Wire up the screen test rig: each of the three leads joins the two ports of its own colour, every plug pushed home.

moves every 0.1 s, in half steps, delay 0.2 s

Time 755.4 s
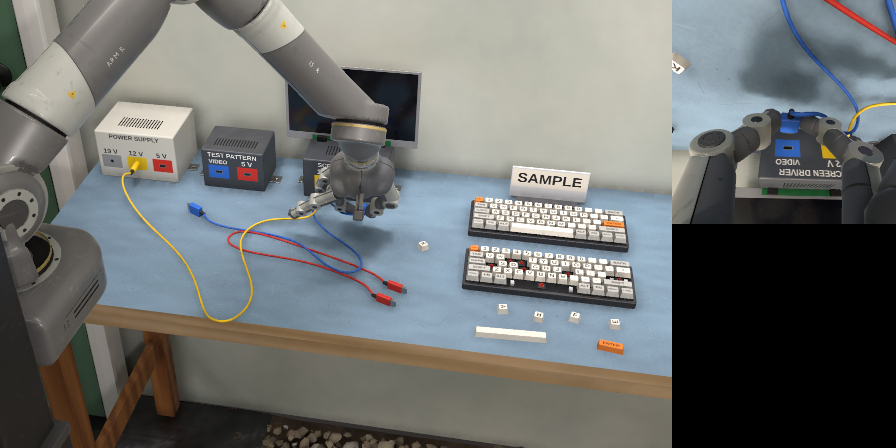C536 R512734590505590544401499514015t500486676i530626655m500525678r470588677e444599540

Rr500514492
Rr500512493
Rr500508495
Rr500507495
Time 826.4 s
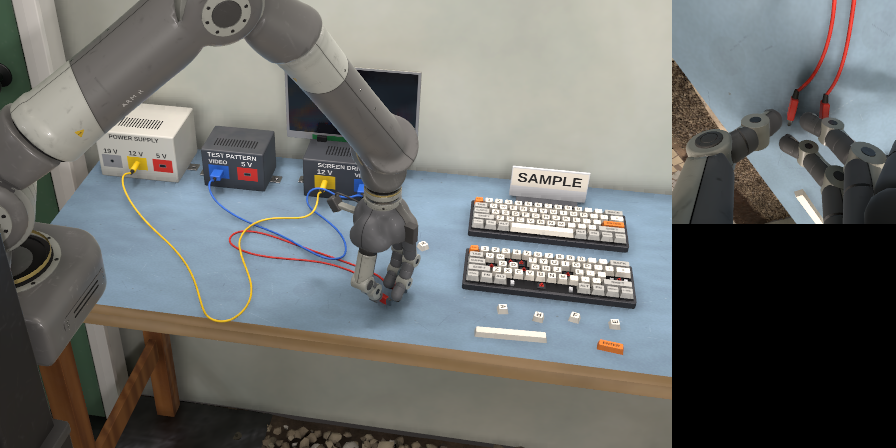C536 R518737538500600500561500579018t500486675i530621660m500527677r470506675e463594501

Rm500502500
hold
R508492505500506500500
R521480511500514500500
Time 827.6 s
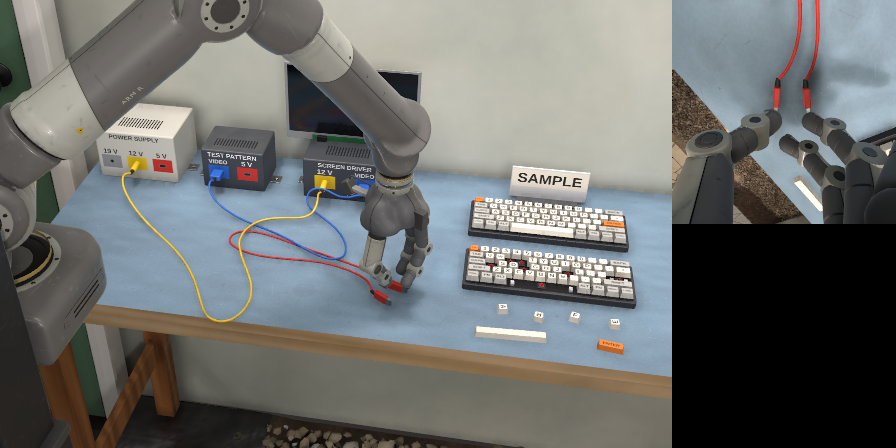C536 R522733540500600500568500573021t500484675i530621660m500529678r470506675e462594503

hold
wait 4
R493506507507508493500
R485514514515516486500
R482518513515514486500
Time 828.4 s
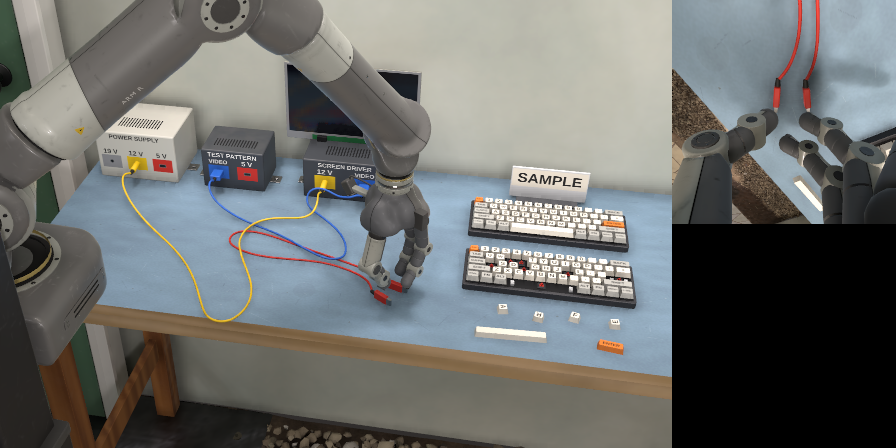C536 R522733541501600501569499573022t500481676i530621660m500527678r470506675e462594503

R486522508510510489500
R494520506
R498516504502502499500
hold
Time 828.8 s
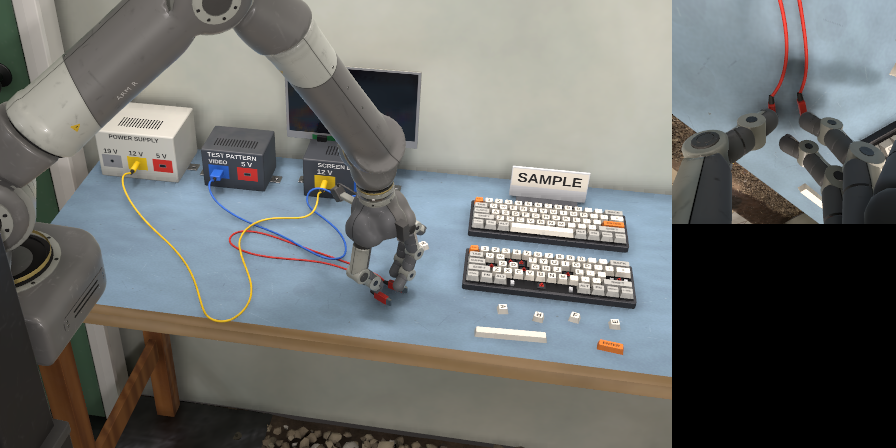C536 R519737543510599509575486565022t500481676i530621660m500527678r470506675e460591503

R499502498
hold
hold
R495502496498500501500
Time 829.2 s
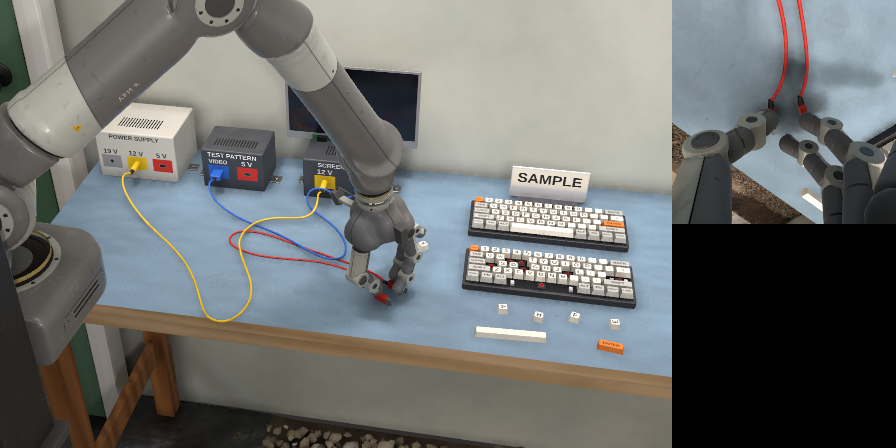C536 R519738543511599509575486565022t500482676i530621660m500527678r470506675e461592503

R490506492498500504500
R489508490494500506500t500499500
R491510489491500508500t500498501
R488516489490500511500
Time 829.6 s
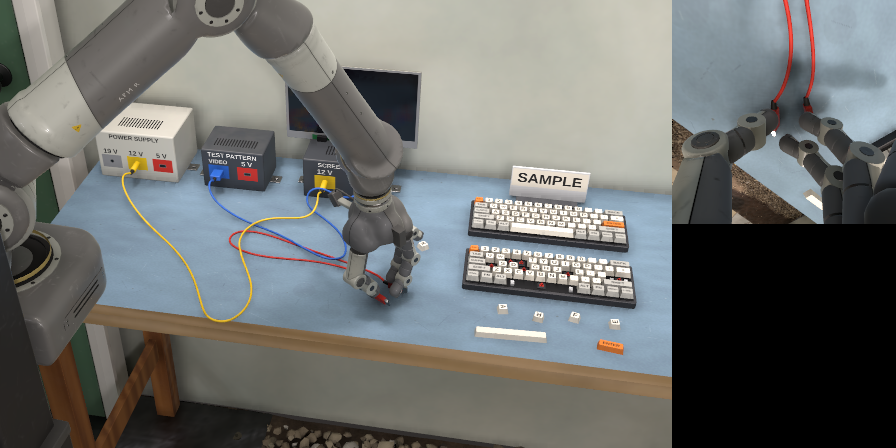C536 R518739542509599508575489565022t500482676i530621660m500527678r470506675e461592503

R488522489491500512500
R495516492t500500501
R496510498t500501499
Rt500501499r500502502
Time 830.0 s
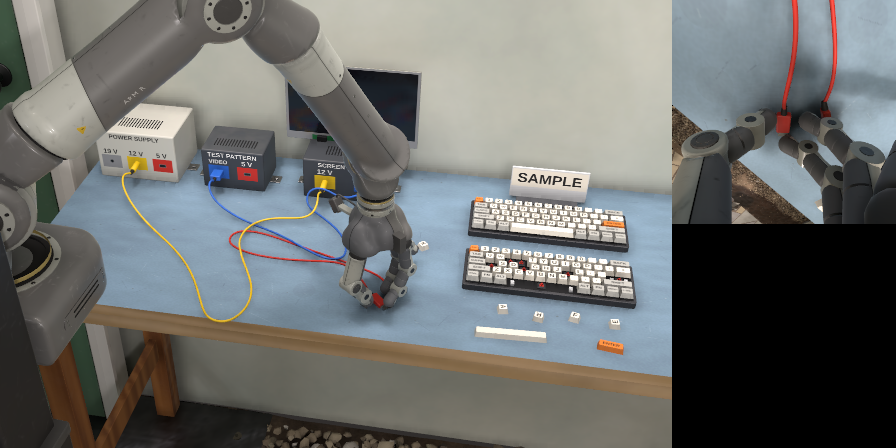C536 R516742540501600501576498565023t500480676i530621660m500527678r470505674e463595505

Rt500501499r500504503
Rr500506504
Rr500508505
Rr500509505
Rt500512497m500490500r500510505
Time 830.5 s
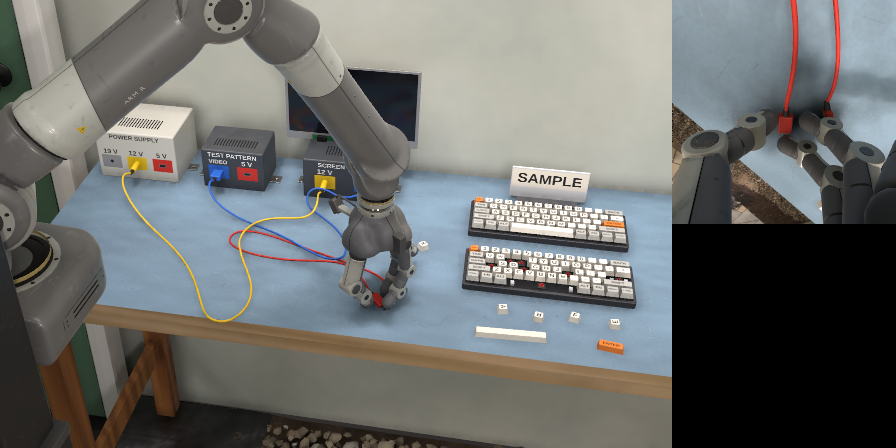C536 R515742539501600501576499565022t500482675i530621660m500527678r470504674e463596506

Rm500482493r500512506
Rt500514496m500482493r500513506
Rt500518495m500482493
Rt500523492m500482493
Rr500509504
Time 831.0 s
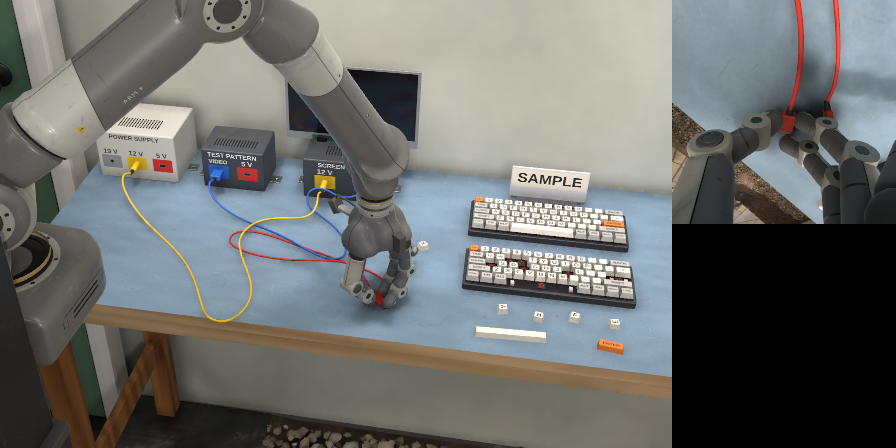C536 R515742539502600500576498565010t500488675i530621660m500521677r470507676e463596506

Rt500519492m500478491r500506503
Rm500475490r500504503
hold
hold
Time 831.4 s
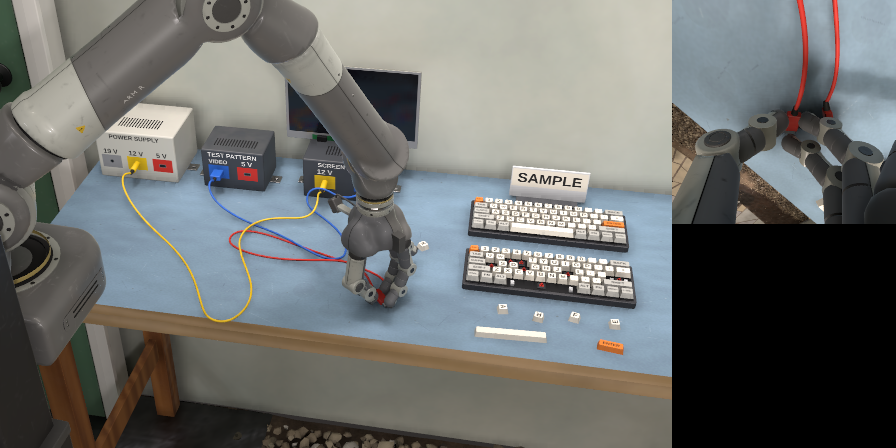C536 R515742540502600501576498565009t500493675i530621660m500526678r470509676e462596506

R499498498
R499486498
R500468500r500497498
R497452502500498500500r500493495
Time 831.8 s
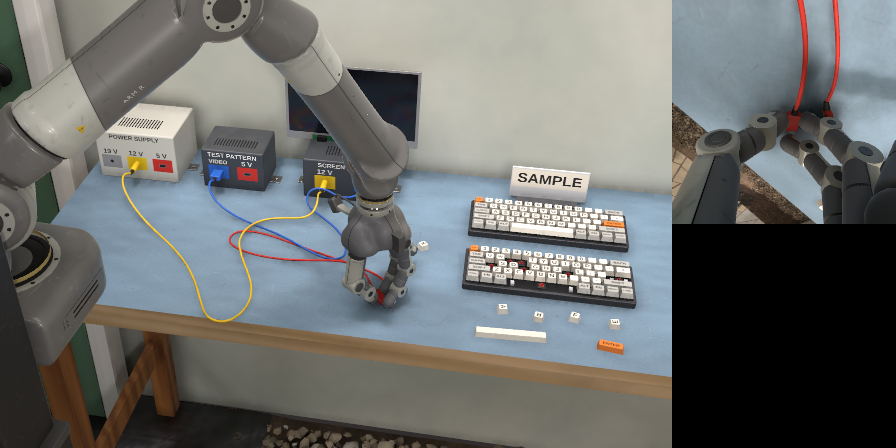C536 R515742539501600501576499565009t500493675i530621660m500526678r470508677e462595506

R485444509499492498500r500492495
R471446518499484498500r500495496
R459464528498474497500r500500501
R448486534496468498500r500503502
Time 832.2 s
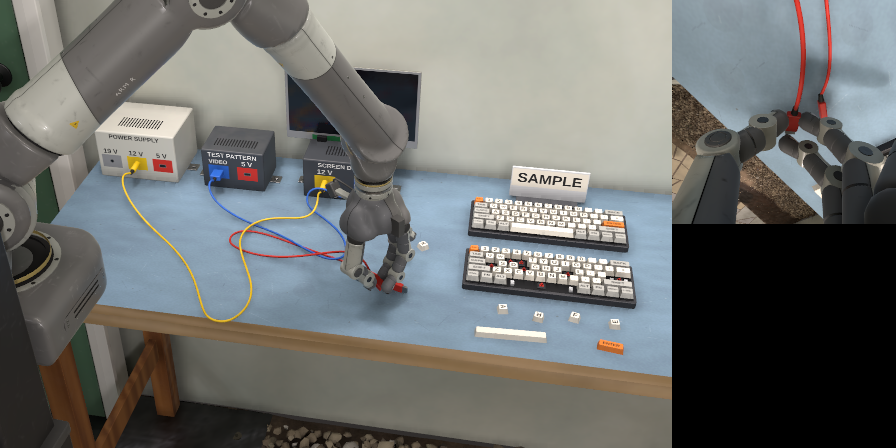C536 R514733540502600501574498567009t500493675i530621660m500526678r470504674e458589504

R444496539496466498500
R446496538495466496500
R445496536497464495500
R443496538498466497500
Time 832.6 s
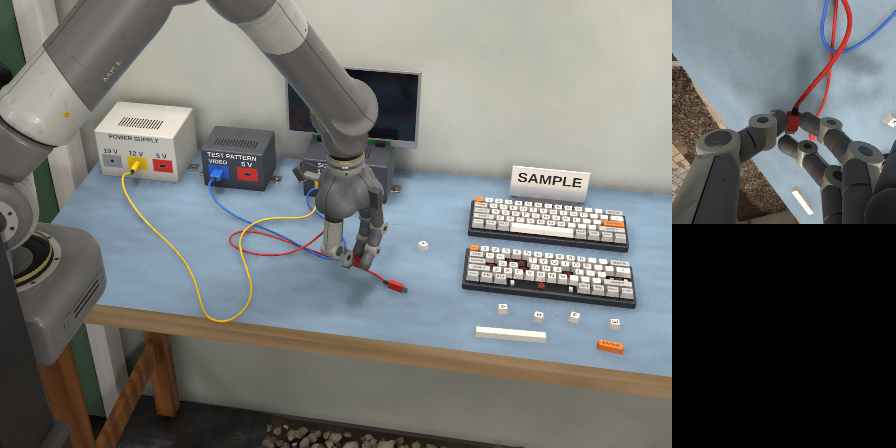C536 R503728548504600499556498583009t500493675i530621660m500526678r470505675e451583507

R442496536498466497500
R445496536497466495500
R445496536499466494500e476488515
R443498538500466496500
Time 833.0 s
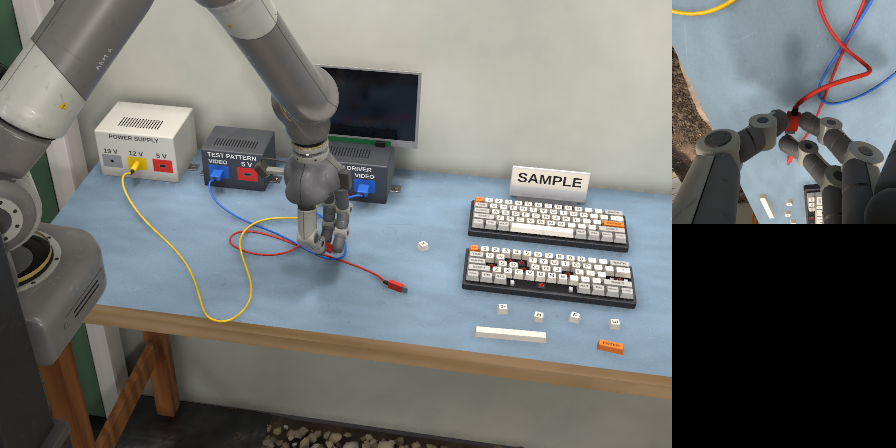C536 R491727556508600499532499595009t500493675i530621660m500526678r470505675e444580512

R444498535500466496500
R444500535500466496500
R445500536500466496500
R445500536500466496500
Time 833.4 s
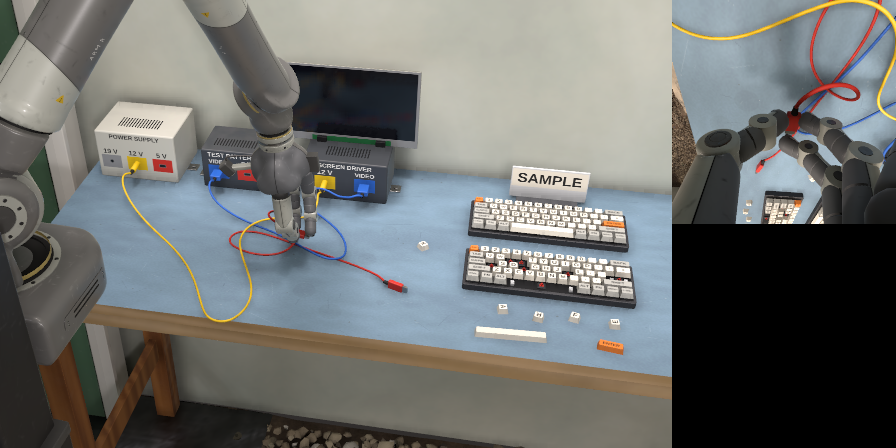C536 R479726564512599501506499600009t500493675i530621660m500526678r470505675e438577515

R445500536501466494500
R444500535501466494500
R444502535502466496500
R445502536502466496500
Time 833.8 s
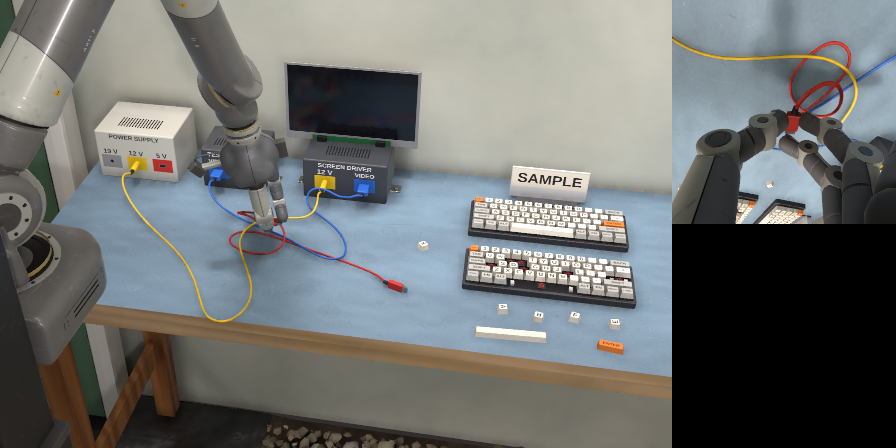C536 R466726572516599504479499598009t500493675i530621660m500526678r470505675e432575520

R445504536502466496500
R445504536502466496500
R446504534504466495500
R446504534504464495500
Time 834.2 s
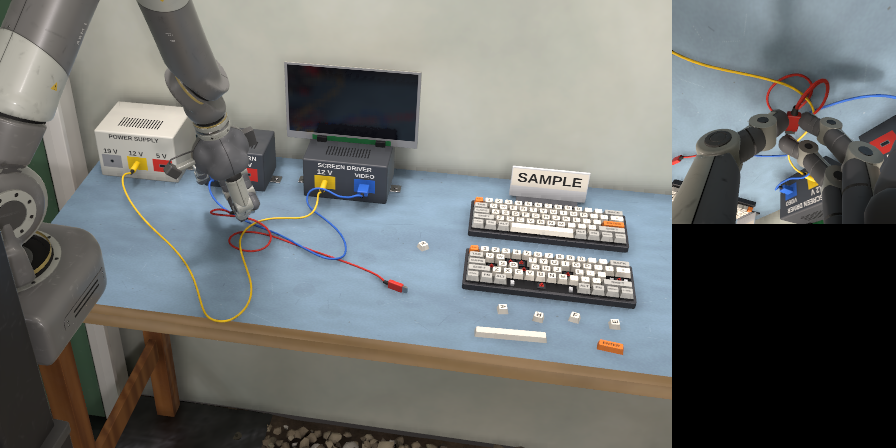C536 R454727580517598510454499589009t500493675i530621660m500526678r470505675e426575524

R444506535502464496500
R447508535503466498500
R447508535505466497500
R447506535505466497500
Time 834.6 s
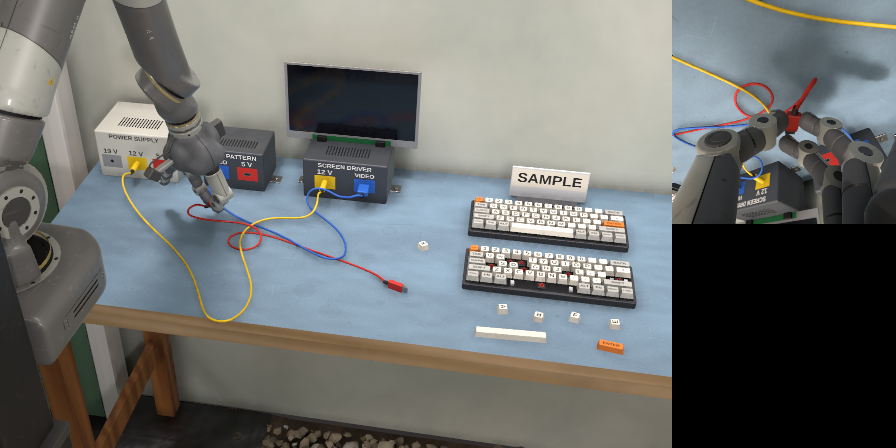C536 R441728588517597517431500573009t500493675i530621660m500526678r470505675e420575529

R444508535505466497500e477506519
R447508535505466497500
R447508535506466499500
R445506536506466499500
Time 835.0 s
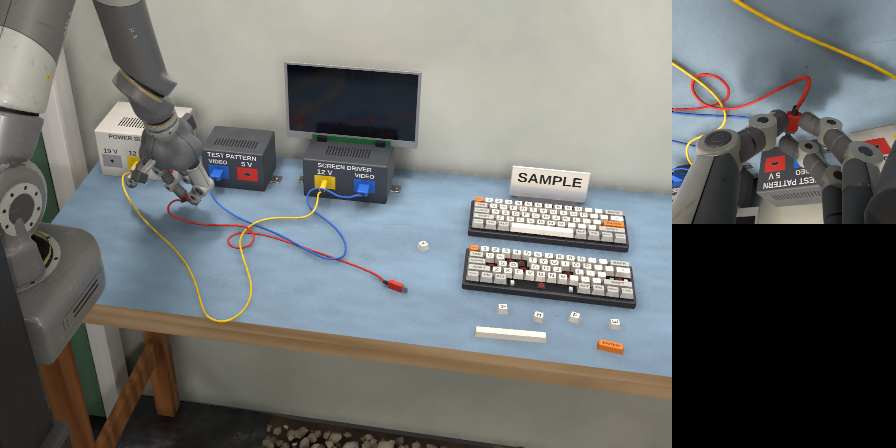C536 R429729597514596524415499552009t500493675i530621660m500526678r470505675e414576534

R445508536506466499500
R448508534504466500500
R457506529503472498500
R469502522504478500500
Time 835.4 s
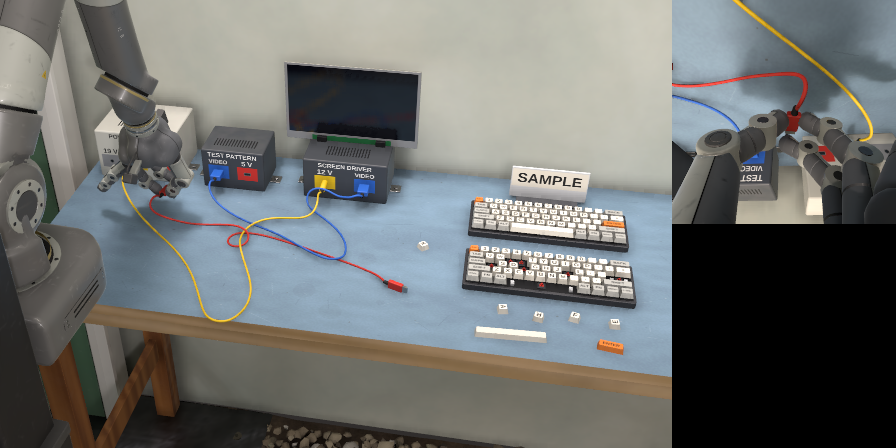C536 R417731605508595531404499528009t500493675i530621660m500526678r470505675e408578539

R480500513503488501500
hold
hold
hold
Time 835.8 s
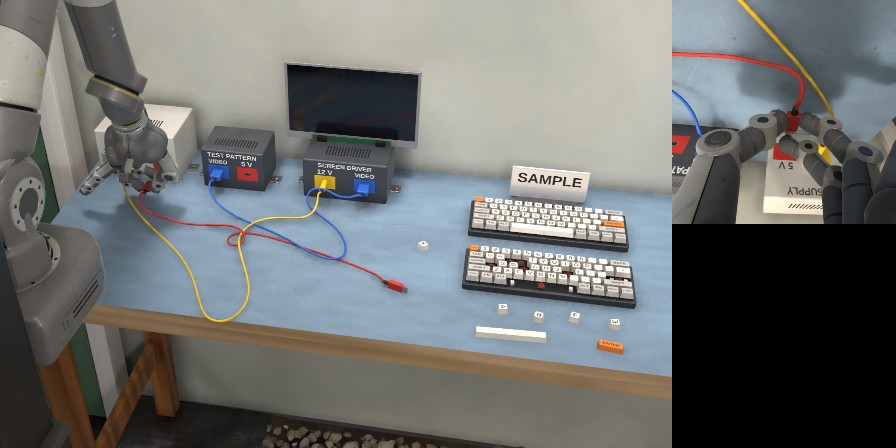C536 R409732610504594534401500511009t500493675i530621660m500526678r470506675e405579541

Ri500505495r500513503
Rr500512502
Rr500519506
Rr500519505
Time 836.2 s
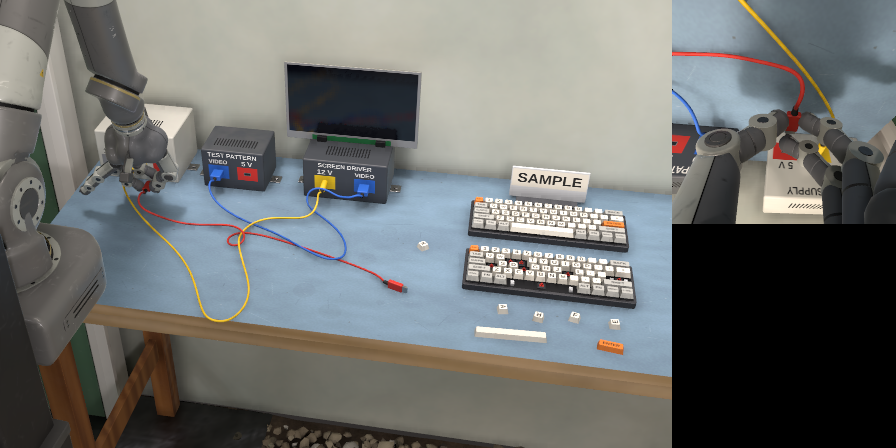C536 R409732610503594534401499512009t500493675i530622660m500526678r470508675e405579541

Rr500520504
Rr500520503
Rr500520502
Rr500521501
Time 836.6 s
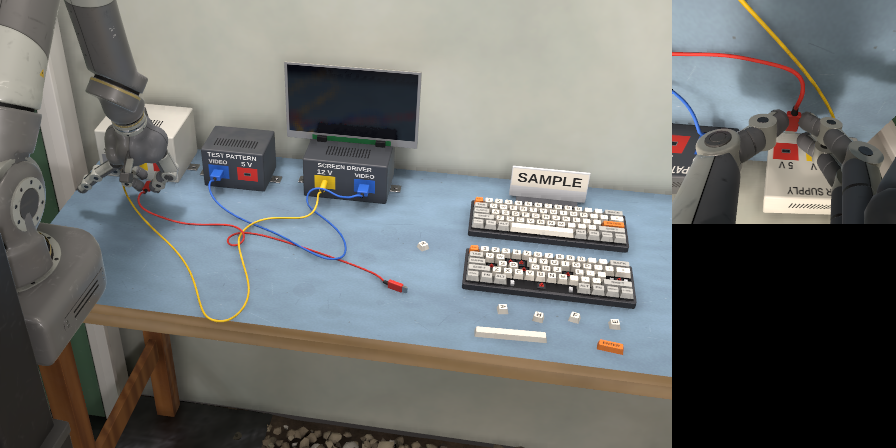C536 R409732610503594534401499512009t500493675i530626655m500526678r470530681e405579541

Rr500521499
Rr500521498
Rr500521497
Rr500521496
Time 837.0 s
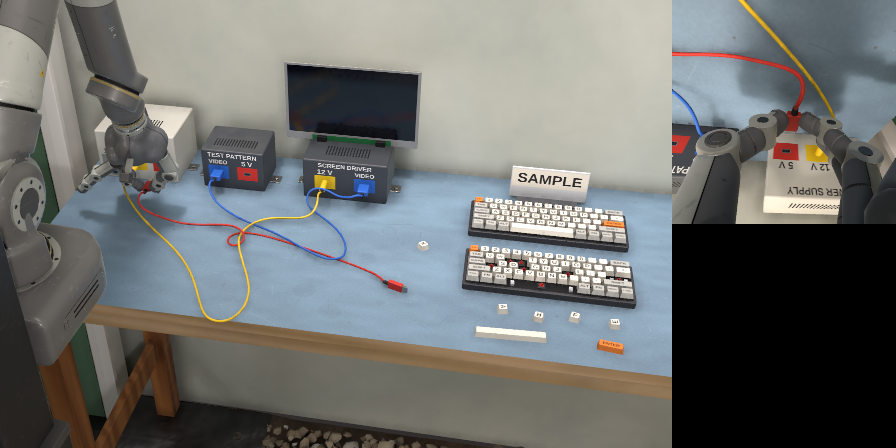C536 R409732610503594534401499512009t500493675i530626655m500526678r470555683e405579541

Rr500511496
Rr500513497
Rr500518494
Rr500520492
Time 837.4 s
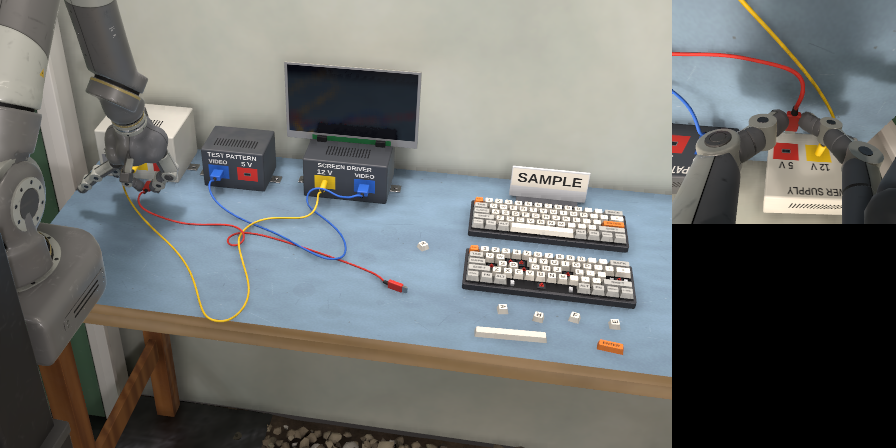C536 R409732610503594534401499512009t500493675i530626655m500526678r470578679e405579541

Rr500520491
Rr500518491
Rr500513493
Rr500510494
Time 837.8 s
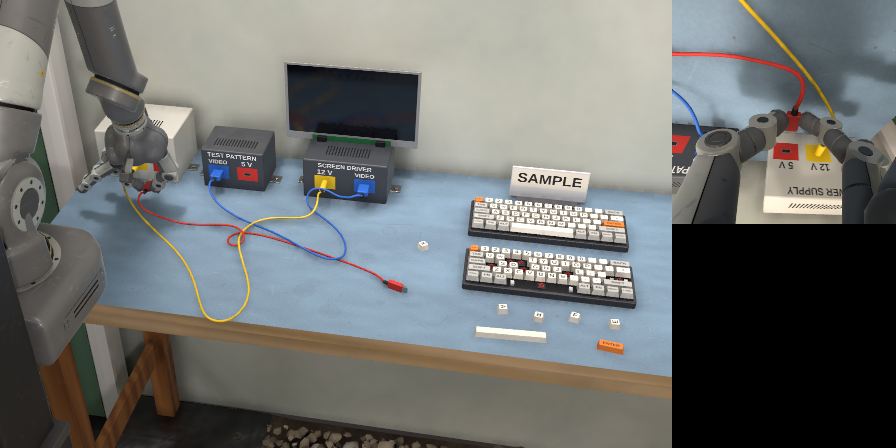C536 R409732610503594534401499512009t500493675i530626655m500526678r470599672e405579541

Rr500508495
hold
hold
R503504520499498498500
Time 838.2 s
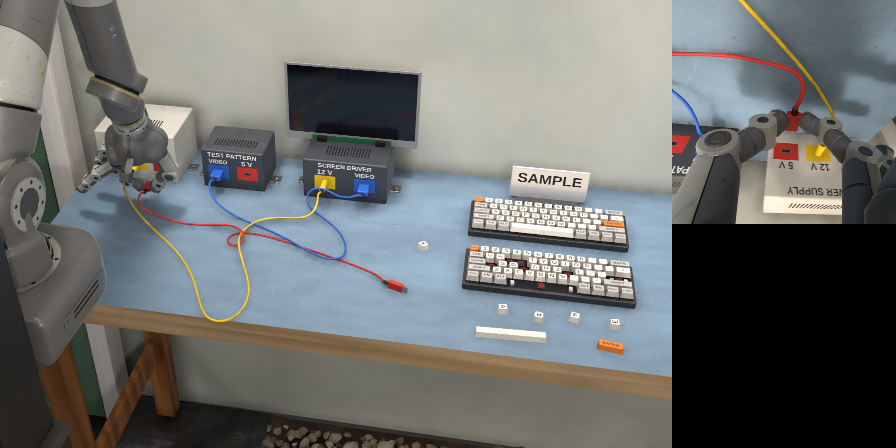C536 R409732610503594534401499512009t500493675i530626655m500526678r470614664e405579541

R505508539499496498500
R507510545
R505508546499498498500
R504506545501498497500
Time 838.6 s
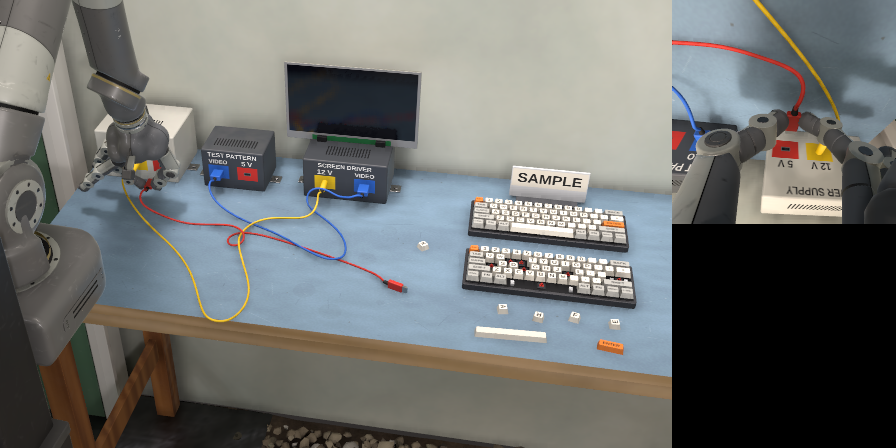C536 R410733614504594534401500510009t500493675i530626655m500526678r470617662e411582543

R505504539502498499500
R505502530
R504500521
R502500511
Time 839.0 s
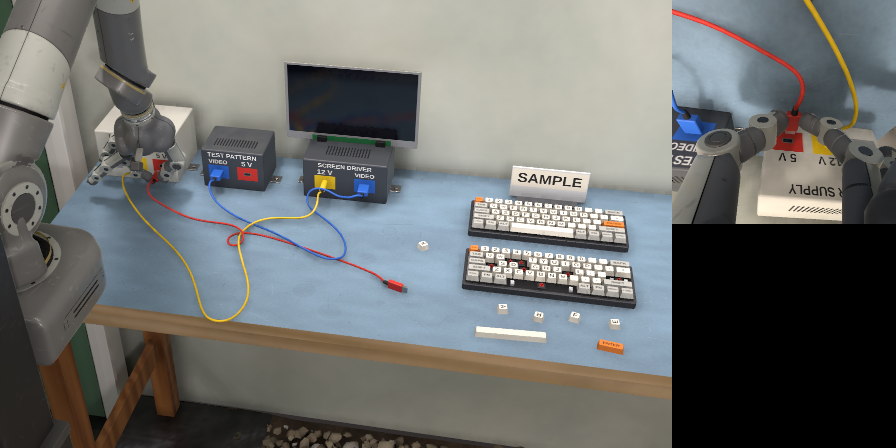C536 R411735624505594534400502509009t500493675i530626655m500526678r470617662e418588546

R502498503
hold
hold
R499500503
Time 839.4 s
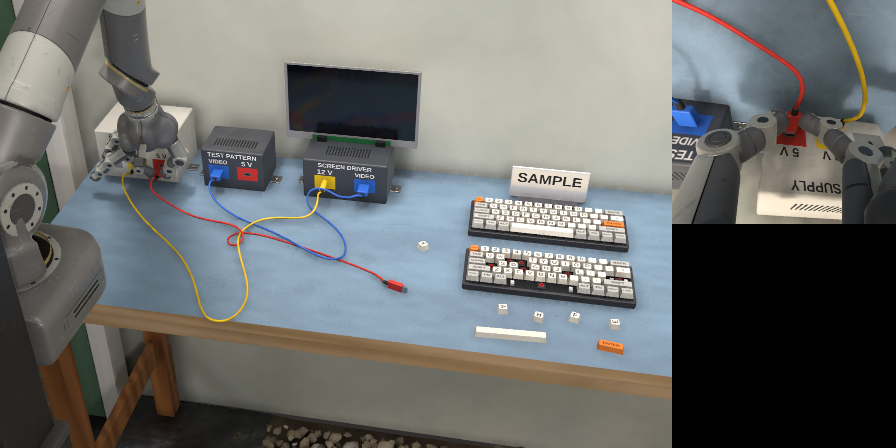C536 R412735627504594534400502509009t500493675i530626655m500526678r470617662e420589547

hold
R500500504
R501500506
R500500507
